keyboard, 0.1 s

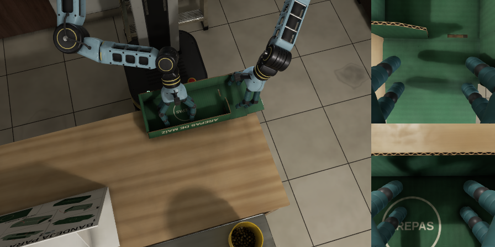R -26 1139 456, 15 82 -56, -97 0 -25, 69, tips 19 -43 129, 19 43 129, -19 43 129, -19 -42 129. L 187 1132 544, -40 91 -11, -25 1 97, 75, tips 18 46 131, 19 -46 131, -19 -45 131, -19 45 131. Base. Camera 1165, 0 93 36, 100 0 0

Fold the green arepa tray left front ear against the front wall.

L> d7 f1 w8
